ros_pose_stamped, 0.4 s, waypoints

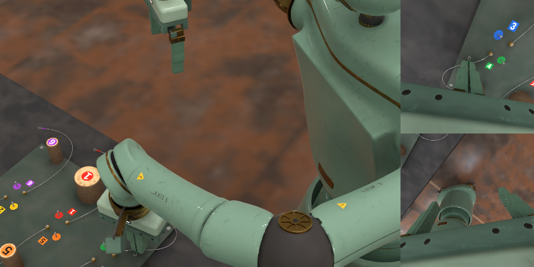R 423 -216 225, 0 0 -100, 0 -100 0, 110. L 574 51 32, -1 -1 -100, 68 -74 0, 1. Camera 671 584 898, -25 -63 -74, -93 36 0
right_pose: {position: {x: 0.4233, y: -0.2158, z: 0.2253}, orientation: {x: 1.000, y: 0.000, z: -0.001, w: 0.000}}
right_gripper: {position: 0.1100}
left_pose: {position: {x: 0.5738, y: 0.0509, z: 0.0320}, orientation: {x: 0.932, y: 0.363, z: -0.006, w: 0.001}}
left_gripper: {position: 0.0012}

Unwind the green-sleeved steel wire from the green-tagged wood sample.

right_pose: {position: {x: 0.4231, y: -0.2161, z: 0.2254}, orientation: {x: 1.000, y: 0.000, z: 0.000, w: 0.000}}
left_pose: {position: {x: 0.5827, y: 0.0545, z: 0.0270}, orientation: {x: 0.921, y: 0.389, z: -0.003, w: 0.002}}
left_gripper: {position: 0.0002}
